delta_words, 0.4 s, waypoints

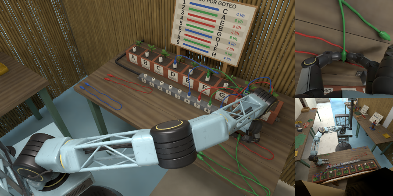R 382 947 620, -9 99 5, -89 -10 44, 12, tips 0 -19 158, 30 124 157, 0 17 160, -30 125 157. Base. Camera 953, -5 72 69, 100 6 0

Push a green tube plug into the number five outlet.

R down 1 close 12t500508496i500495504m500486493r500495505 B500500500
